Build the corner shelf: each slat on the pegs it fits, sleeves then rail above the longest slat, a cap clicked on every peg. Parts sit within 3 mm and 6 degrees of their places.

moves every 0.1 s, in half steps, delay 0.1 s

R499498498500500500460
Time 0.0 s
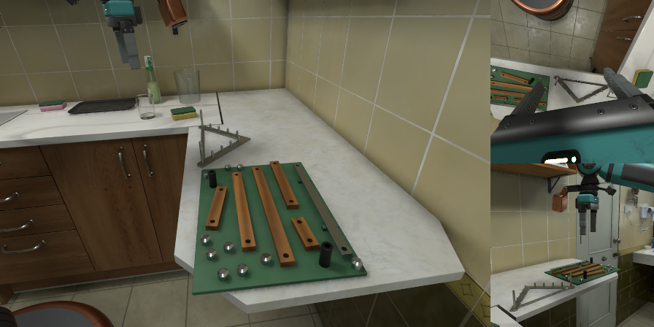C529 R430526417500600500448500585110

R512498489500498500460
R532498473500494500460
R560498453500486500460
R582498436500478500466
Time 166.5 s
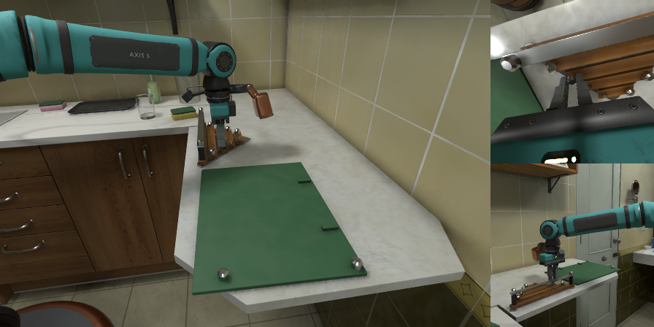C529 R481585425500600500487500599016

R499518498
R499510498
R499502498
R499496498
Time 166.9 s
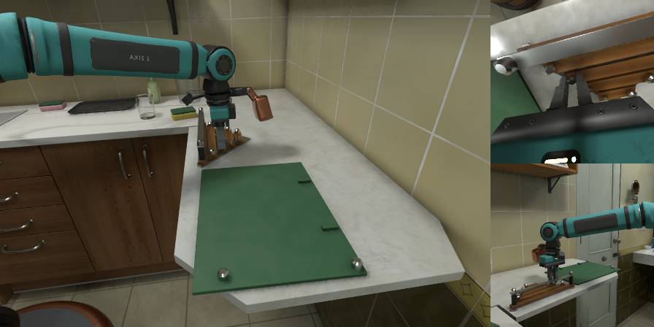C529 R481586425500600500487500599016

R499494498
hold
hold
R499494498500500500510
hold
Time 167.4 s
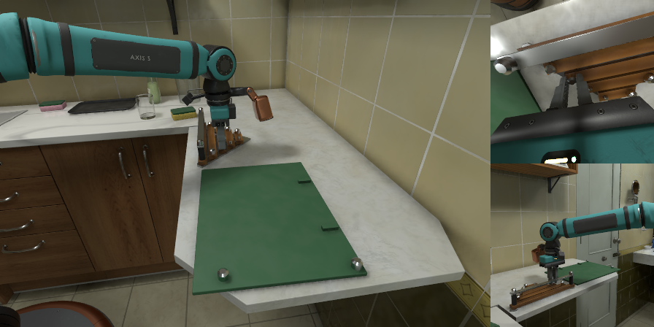C529 R481586425500600500487500599025

hold
hold
R499492498
R499470498
R500446493
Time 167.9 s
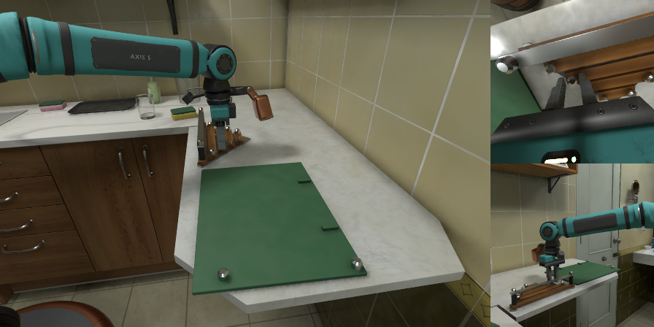C529 R481584425500600500487500599026

R501434462
R504438425
R507456390
R510476370
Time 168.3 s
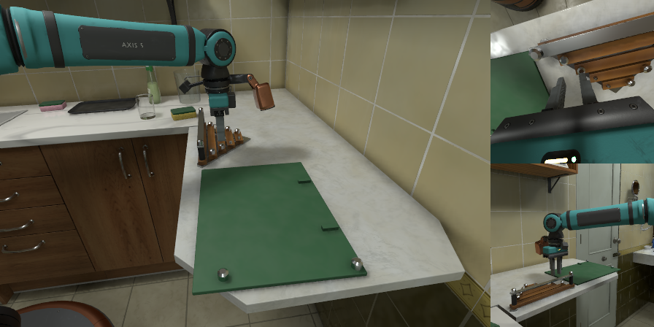C529 R482575415500600500487500599026

R510490360
R511498357
R511498354
R511498354
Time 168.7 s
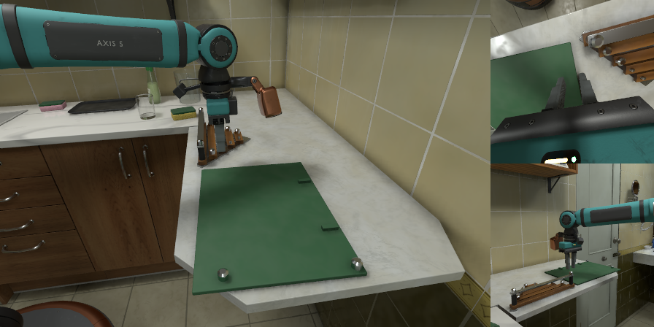C529 R484574392500600501487499599026

R511498354
R511498354
R511498354
R511498354
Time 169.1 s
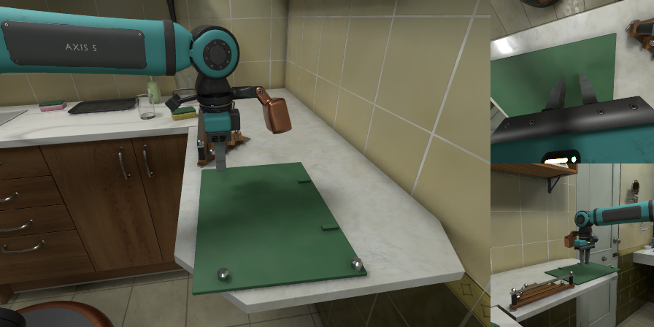C529 R486574368500600501487499599026

R509498356
R509498356
R509500356
R511500354
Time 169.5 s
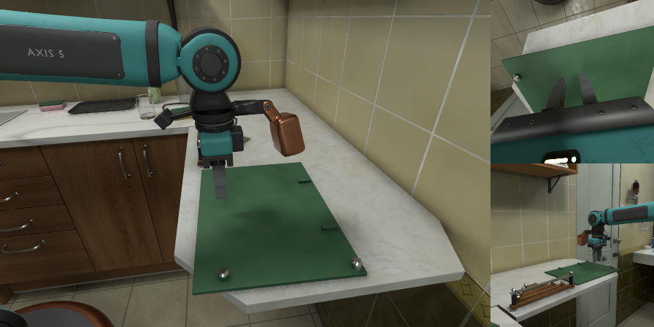C529 R487574345500600501487499599026

R511502354
R510508360
R508522384
R505534414
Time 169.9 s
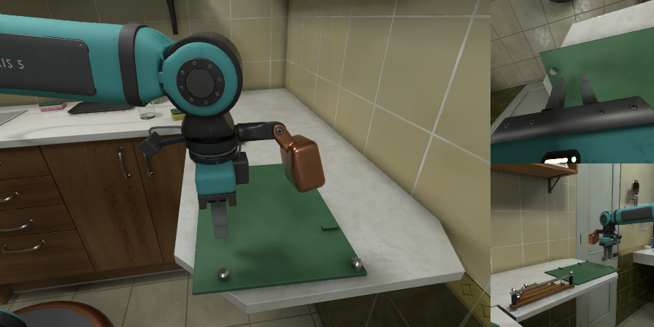C529 R489575322500600501487499599026

R503530450
hold
hold
hold
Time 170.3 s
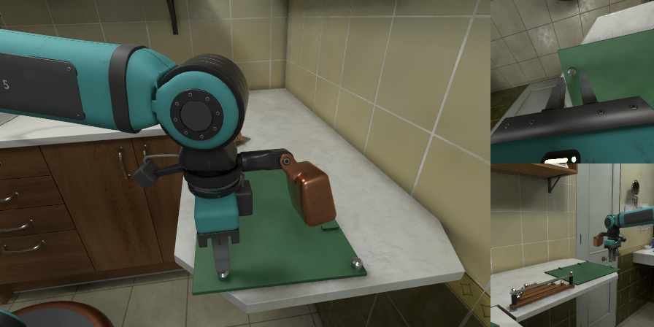C529 R490579315500600500487500599026

R497498500
hold
hold
hold
R495496504
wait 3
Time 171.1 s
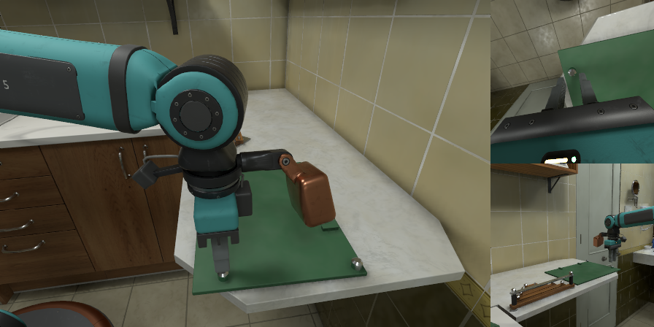C529 R490579316500600500487500599026

R497498500
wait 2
R498512501
R498526501
R498538501
R497540500
